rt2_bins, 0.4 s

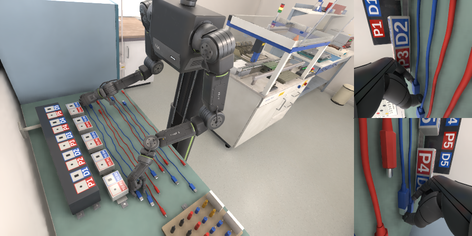R 398 -341 10, 20 -71 -67, 97 26 1, 13, tips 12 21 104, 13 57 105, 5 37 62, -9 33 56, -18 33 50. L 397 306 10, 9 74 -67, -99 12 0, 13, tips 12 -22 104, 12 -58 106, 5 -37 62, -8 -34 56, -18 -32 50. Base. Camera 611 612 743, -56 -53 -64, -77 61 18

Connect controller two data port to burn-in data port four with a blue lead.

0 126 131 128 128 128 94 255 129 137 126 129 119 126 128 128 126 128 128 125 129 128 126 128 127 128 127 129 137 216 129 128 128 128 128 128 128 128 128 128 128 128 128 128 128 128 128 128
